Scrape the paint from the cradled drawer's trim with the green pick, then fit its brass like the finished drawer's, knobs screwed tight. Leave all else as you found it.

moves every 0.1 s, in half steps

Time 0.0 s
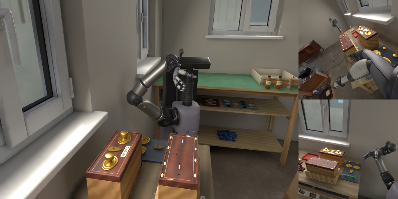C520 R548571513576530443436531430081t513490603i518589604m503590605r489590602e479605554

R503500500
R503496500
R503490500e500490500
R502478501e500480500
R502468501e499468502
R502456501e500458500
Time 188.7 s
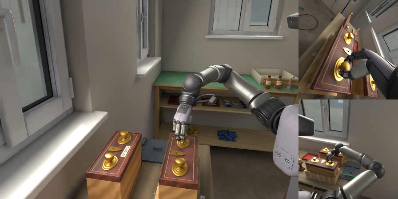C520 R531601433502600501453501412027t513520605i520559605m505559605r492534555e587561511

R500498497497450503500t501518495i499492498m500492497r500500498
Rt503531487i498485495m499486494
Rt503535484i498483494m499485494r500500497
Ri498483494m500484493
Rt502532486m500485494r500500498
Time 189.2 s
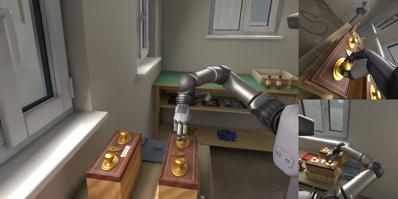C520 R531601433500600500466500406022t514523604i520557605m505557604r492534552e585563511

Rt501527489i498486496m500487495r500500498
R503498497502522501500t500522492i498489497m500490497r500500498
R501498498502560501500t500518495i499491498m500492498r500500498e522490511
R501498498500592500500t500514496i499493498m501493498r500500498
R501498498500612500500t501511497i499494499m500494498r500501498
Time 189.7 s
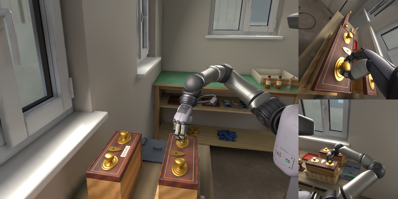C520 R531601433501600501438501422023t511522604i520557605m505558605r492534550e588561512

R501498498500620500500t502509498i499495499m500495499r500501498
R501498498499622502500t502508498i499496499e508428460
R501498498499614502500t503520493i498490497m500489496r500501499
R501498498497600503500t505534485i497482494m499482492r500501500
R500498500499588502500t507541478i497478492m499478490r500501500
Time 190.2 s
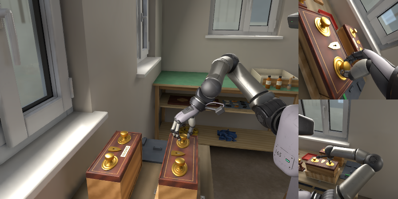C520 R531601433501600500401501487022t511523604i520557605m505558605r492536548e589547504

R500498500499580502500
R500498500500576500500t508541477i497477491m500478490r500501499e487452434
R500498500500576500500
R500498500500576500500t508540478i496479492
R501498498500574500500t509538480i496481493m495479491
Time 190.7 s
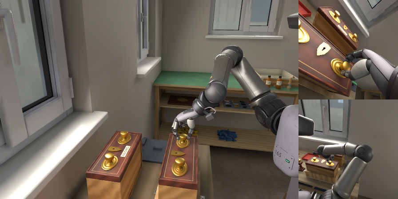C520 R530601433500600500408500540021t508523604i521555605m510558605r491537547e587537490

R503498500500574500500t511535483i496484494m494482492e482472431
R503498500500574500500t512531486i496486495m495483493
R503498503500576500500t512528489i497488496m498484494
R503498503500576500500t513527489m500486494e480488437
R503498503500576500500t513527490i497488496m500487495
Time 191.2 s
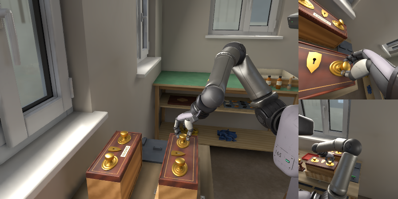C520 R530601433500600500439500580021t508523604i522555605m505557605r491537547e583532477

R502498501500576500500t513526490
R503498500500562500500
hold
Rt514529488i497487495m500486494
Rt515531487i496486495m500485494
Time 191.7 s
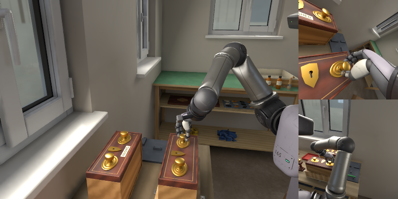C520 R530601433499600500466500594021t508523604i521555605m505557605r491537547e581532468

Rt516531486i496485495
hold
Rt512523492i497489497m499489496
R503498500498500499500t504507499i499497499m500497499
R503498500498496499500t500499500i500501500m500501500
R503498500498492499500t500498500i500502500m500502500e498504512
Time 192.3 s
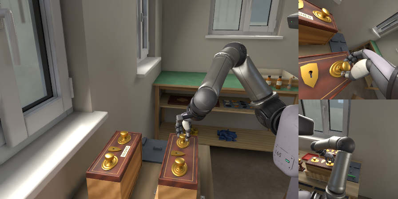C520 R530601433500600500466500594025t507521604i521557605m505559605r491537547e581532468

R503498500500492500500t501497500i500503500m500503500
R503498500500494500500t501496500i500504500m500504500
R501498498t503492500i499507500m500505500r500499504
Rt504495500i499505500
Rr500499504
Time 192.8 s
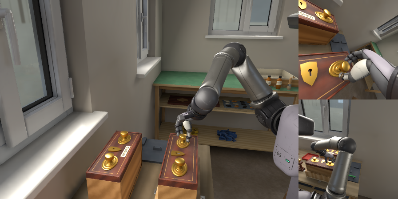C520 R531601433500600500463500593038t510514604i520564605m505564605r492536550e581532470

Rr500499504
Rt501501500r500499504
hold
Rt501500500r500499502
R500500500t501500500
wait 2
R501500498
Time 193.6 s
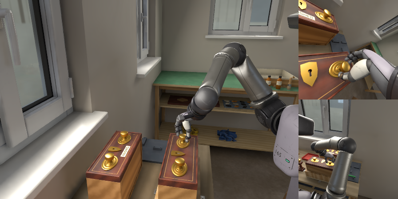C520 R530601433500600500463500593038t512514604i520564605m505564605r492534555e581532470

hold
hold
R504474498t500495500i500505500m500505500
R506446499t500486500i500513500m500514500
R514410501i500513500e533482514
R526388506e543478520
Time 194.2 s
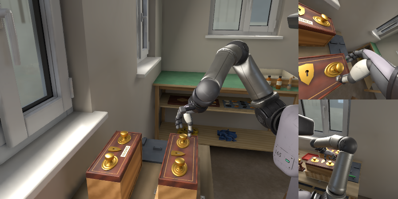C520 R532592434500600500463500593061t512503604i520576606m505577606r492534555e583530470

R545380509e554476526
R561384514e562474528
R568406515e561480530
R567430514e552486528
R548460508
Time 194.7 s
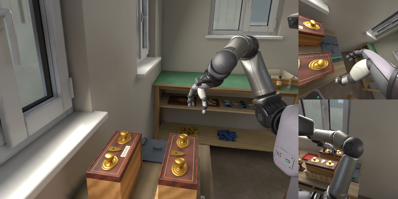C520 R543573437499600499462500593065t512500604i520578605m505578605r492534555e595526476

hold
R510494500
R503498500
hold
hold
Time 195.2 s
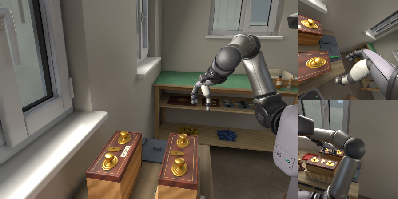C520 R545571437500600500463500593065t512500604i520578605m505578605r492534555e597525477

hold
hold
hold
hold
hold
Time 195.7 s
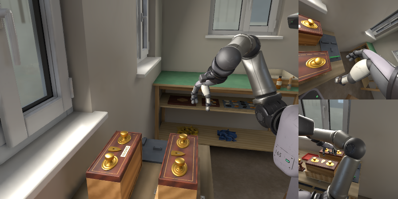C520 R545571437500600500463500593065t512500604i520578605m505578605r492534555e597525478

done
